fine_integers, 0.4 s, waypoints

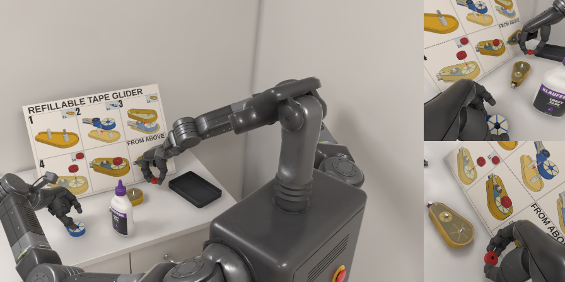R 574 -168 44, 0 1 -100, 98 17 0, 18, tips 14 30 124, 24 62 125, 6 62 126, -10 43 56, -22 41 51. L 583 108 47, -40 -37 -84, -69 72 2, 35, tips 15 -12 124, 15 -81 125, 6 -44 74, -10 -40 66, -21 -39 60. Camera -331 612 894, 56 -65 -51, -73 -68 5
57358,-16818,4449,-20179,-24062,-86,1758,1442,2953,12386,2396,6188,12531,608,6235,12551,-1003,4309,5565,-2173,4137,5073,58307,10783,4749,9733,-23964,2666,3476,1493,-1244,12429,1458,-8080,12537,634,-4361,7439,-977,-4003,6621,-2141,-3929,5964

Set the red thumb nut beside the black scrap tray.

57389,-16879,3812,-20163,-24076,-74,273,1516,4441,11964,2265,5495,12316,578,5305,12186,-1017,4338,5547,-2131,4137,5070,58328,10722,4726,9708,-23979,2654,3505,1506,-1342,12423,1461,-8100,12538,622,-4327,7368,-985,-4010,6564,-2135,-3889,5928
